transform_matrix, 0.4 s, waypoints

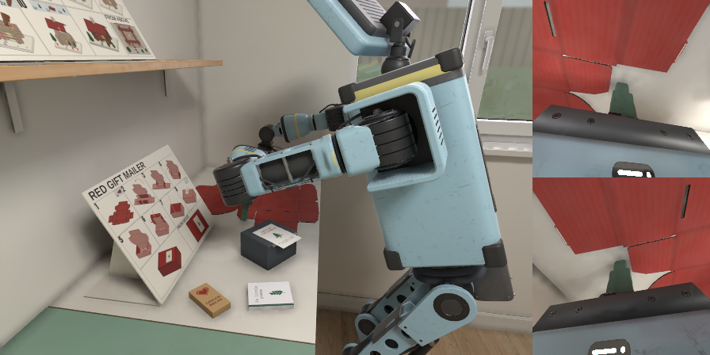R 667 -326 18, 15 6 -99, -39 92 0, 0. L 508 53 18, 16 8 -98, -38 92 1, 0. Base. Camera -61 934 535, 45 -83 -34, -87 -49 2
right matrix: -0.908 -0.390 0.153 0.667 -0.385 0.921 0.062 -0.326 -0.165 -0.003 -0.986 0.018; gripper: 0.000
left matrix: -0.910 -0.382 0.163 0.508 -0.374 0.924 0.076 0.053 -0.180 0.008 -0.984 0.018; gripper: 0.000
base: 0.000 0.000 0.000

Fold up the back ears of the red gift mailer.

right matrix: -0.904 -0.398 0.157 0.670 -0.393 0.917 0.064 -0.328 -0.170 -0.004 -0.985 0.010
left matrix: -0.907 -0.387 0.166 0.506 -0.379 0.922 0.077 0.053 -0.183 0.007 -0.983 0.010
